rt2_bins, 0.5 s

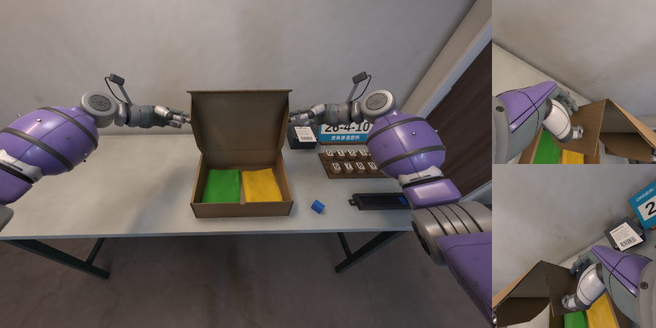R 624 -145 1084, -3 96 -28, 89 -10 -44, 46, tips 16 16 124, 24 77 125, 6 76 126, -10 40 66. L 621 179 1082, -1 -96 -28, -89 -12 44, 30, tips 15 -27 123, 23 -73 125, 6 -71 124, -10 -40 61. Base. Head 0 46. Camera 134 0 1385, 70 0 -72, 0 -100 0

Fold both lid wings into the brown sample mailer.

0 86 128 107 128 60 129 143 128 129 128 128 128 128 128 128 128 128 128 128 86 127 107 128 59 128 150 128 131 128 128 127 129 128 126 128 128 127 129 128 128 128 128 128
